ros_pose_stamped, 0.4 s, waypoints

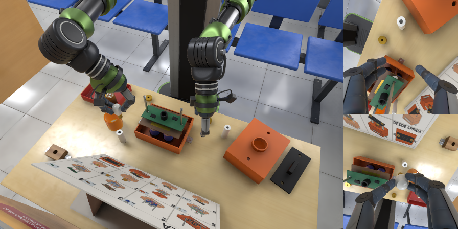R 578 -86 193, 3 -2 -100, 24 -97 3, 18, tips 0 -18 144, 12 17 146, -12 18 146. L 514 163 123, -6 0 -100, 95 31 -5, 62, tips 0 41 146, 12 -38 146, -12 -39 147. Base. Camera 888 181 693, -54 -17 -82, -28 96 -2
right_pose: {position: {x: 0.5776, y: -0.0855, z: 0.1934}, orientation: {x: 0.993, y: 0.119, z: 0.012, w: 0.014}}
right_gripper: {position: 0.0177}
right_thumb: {thumb_x: 0.0000, thumb_y: -0.0175, thumb_z: 0.1443}
right_index: {index_x: 0.0115, index_y: 0.0171, index_z: 0.1455}
right_middle: {middle_x: -0.0115, middle_y: 0.0175, middle_z: 0.1457}
left_pose: {position: {x: 0.5138, y: 0.1632, z: 0.1234}, orientation: {x: -0.588, y: -0.808, z: 0.016, w: 0.024}}
left_gripper: {position: 0.0620}
left_thumb: {thumb_x: 0.0000, thumb_y: 0.0405, thumb_z: 0.1456}
left_index: {index_x: 0.0115, index_y: -0.0381, index_z: 0.1460}
left_middle: {middle_x: -0.0115, middle_y: -0.0391, middle_z: 0.1467}
base: {forward: 0.0000, left: 0.0000, turn_left: 0.000}

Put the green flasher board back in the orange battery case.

right_pose: {position: {x: 0.5170, y: 0.0200, z: 0.1956}, orientation: {x: 0.860, y: 0.505, z: 0.069, w: 0.031}}
right_gripper: {position: 0.0031}
right_thumb: {thumb_x: 0.0000, thumb_y: 0.0031, thumb_z: 0.1358}
right_index: {index_x: 0.0115, index_y: 0.0021, index_z: 0.1397}
right_middle: {middle_x: -0.0115, middle_y: -0.0005, middle_z: 0.1386}
left_pose: {position: {x: 0.5150, y: 0.2897, z: 0.1126}, orientation: {x: -0.373, y: -0.928, z: 0.005, w: 0.007}}
left_gripper: {position: 0.0622}
left_thumb: {thumb_x: 0.0000, thumb_y: 0.0405, thumb_z: 0.1457}
left_index: {index_x: 0.0115, index_y: -0.0390, index_z: 0.1470}
left_middle: {middle_x: -0.0115, middle_y: -0.0390, middle_z: 0.1468}
base: {forward: 0.0000, left: -0.0001, turn_left: 0.000}
